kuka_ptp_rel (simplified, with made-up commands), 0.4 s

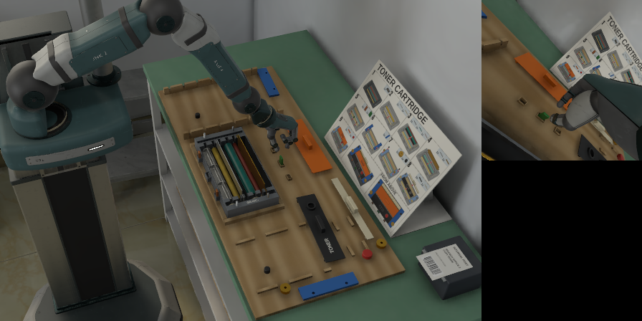R joints -86 60 92 -9 -6, 89 623 87, 6 0 -100, -1 100 0, 8, tips 15 31 124, 16 63 125, 6 44 74. Torso joints 811. Base. Camera 1330 60 1386, -67 23 -71, 33 94 0

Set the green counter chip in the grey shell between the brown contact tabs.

PTP_REL {A1 0.00, A2 3.74, A3 -1.29, A4 -3.51, A5 0.11}
